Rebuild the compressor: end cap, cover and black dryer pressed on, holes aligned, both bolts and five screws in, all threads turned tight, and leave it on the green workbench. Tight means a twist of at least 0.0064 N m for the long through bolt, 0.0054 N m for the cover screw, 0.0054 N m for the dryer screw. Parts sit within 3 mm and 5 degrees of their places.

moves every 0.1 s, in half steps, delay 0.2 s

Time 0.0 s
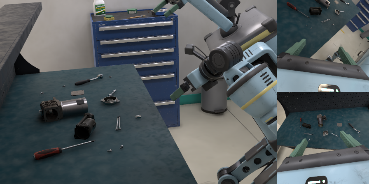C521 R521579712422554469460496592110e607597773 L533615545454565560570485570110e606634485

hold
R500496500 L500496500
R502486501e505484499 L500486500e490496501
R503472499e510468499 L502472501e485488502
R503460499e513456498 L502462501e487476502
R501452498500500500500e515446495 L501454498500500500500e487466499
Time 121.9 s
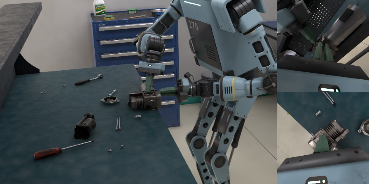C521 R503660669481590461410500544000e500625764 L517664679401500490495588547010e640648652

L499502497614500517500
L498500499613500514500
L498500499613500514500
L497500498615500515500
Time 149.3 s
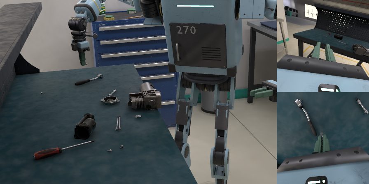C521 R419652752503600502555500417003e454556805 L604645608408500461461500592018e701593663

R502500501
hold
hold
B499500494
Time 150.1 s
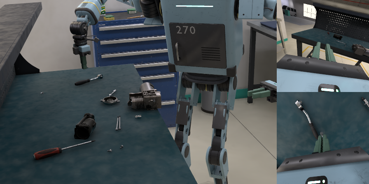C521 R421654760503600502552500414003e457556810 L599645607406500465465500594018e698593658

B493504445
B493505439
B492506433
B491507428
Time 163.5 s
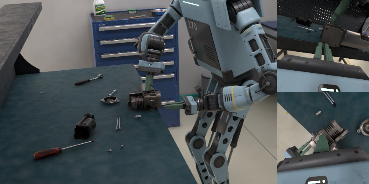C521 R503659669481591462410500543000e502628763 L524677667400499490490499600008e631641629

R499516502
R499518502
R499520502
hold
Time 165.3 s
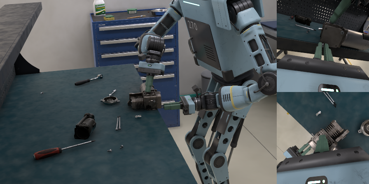C521 R503660669481590461410500543000e503629764 L521677667400502490490499600008e630642630

hold
L498498499
L499496497501502498500
L498498496
L495500497500502500500
L492500498
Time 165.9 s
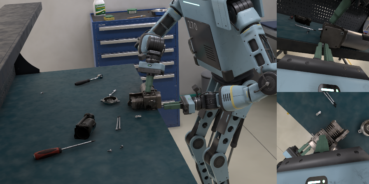C521 R503660669481590461410500543000e503629764 L521677667400502491491499600008e630641630

L491500499
L498500499
hold
hold
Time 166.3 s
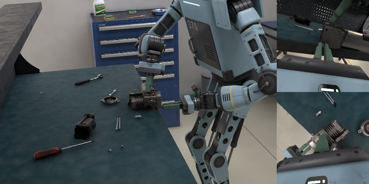C521 R503660669481590461410500543000e503629764 L521677666400502492492499600008e630641629

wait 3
L498500499497500501500
L498500499472500497500
L496500500441502493500
L494500499425502493500
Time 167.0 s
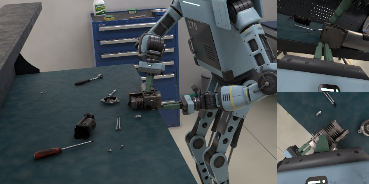C521 R503660669481590461410500543000e503629764 L521677667400502492492500600008e630641629

L494500499422502493500
L494500499423502492500
L492500498435502492500
L492500498465500496500
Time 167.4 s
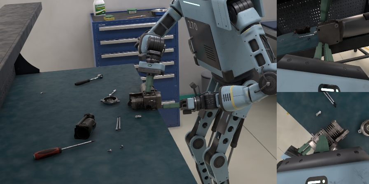C521 R503660669481590461410499543000e503629764 L521677667400502491494555583008e632642631

L492500498489500498500
hold
hold
hold
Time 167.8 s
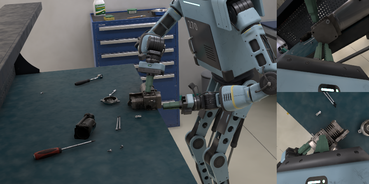C521 R503660669481590461410499543000e503629764 L521677667400502491496573568008e632642632

L500500500
L503500499493500500500
L503500499455502497500
L503500499423502492500
L503500499443502494500
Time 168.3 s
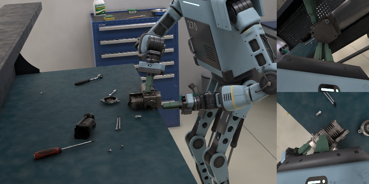C521 R503660669481590461410500543000e503629764 L521677667400502491497582557008e632642632

L503500499478500498500
L503500499496500500500
hold
hold
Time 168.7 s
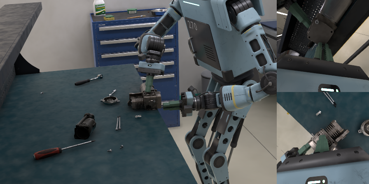C521 R503660669481590461410500543000e503629764 L521677667400502491499594533008e633642633

L501500498
L500500500500500500510
L500502500500500500505
hold
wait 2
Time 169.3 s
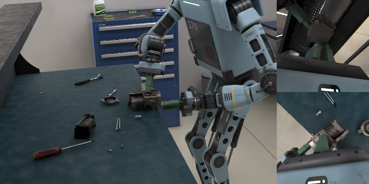C521 R503660669481590461410500543000e503629764 L521677667400502491499594533013e633642634

hold
hold
L499500497
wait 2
L498502499
hold
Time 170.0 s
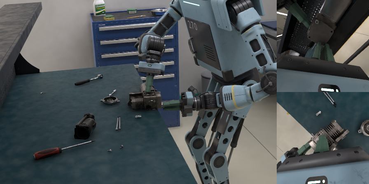C521 R503660669481590461410500543000e503629764 L521677667400502491499594533013e633642633

hold
L498500499501498503504
L497500498500498504500
L494500499500498504500
L492502498
hold
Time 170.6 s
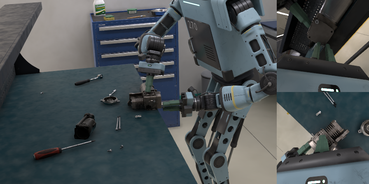C521 R503660669481590461410500543000e503629764 L520677667400499490496594533017e633643634

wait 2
L497500498
L494500499
L492500498
L490502497
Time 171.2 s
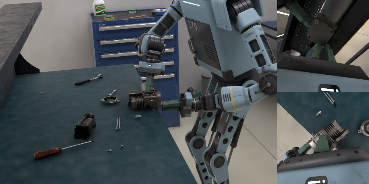C521 R503660669481590461410500543000e503629764 L519677666401499490496594533017e632644634

L489502498499500497500
L498500499500500500500
hold
hold
